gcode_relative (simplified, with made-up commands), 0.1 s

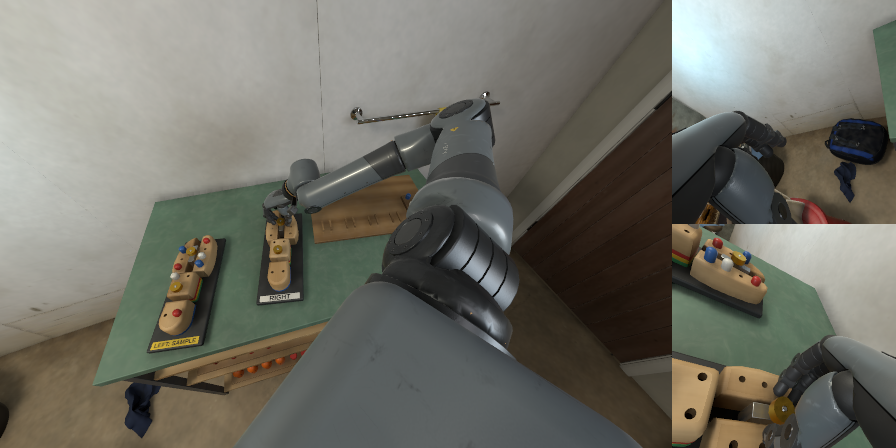R 534 -328 72, -1 0 -100, 94 35 -1, 29, tips 17 24 124, 26 69 125, 6 70 125, -13 40 67. L 414 443 356, 0 0 -100, -100 0 0, 96, tips 17 13 122, 29 -106 123, 6 -107 125, -18 -107 121. Base. Head -52 50. Camera 97 -61 629, 39 -51 -77, -79 -61 0

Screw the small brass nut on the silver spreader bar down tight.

T1 G91 G1 X0.0 Y-0.8 Z-0.2 A-0.1 B0.1 C5.7 S29.2
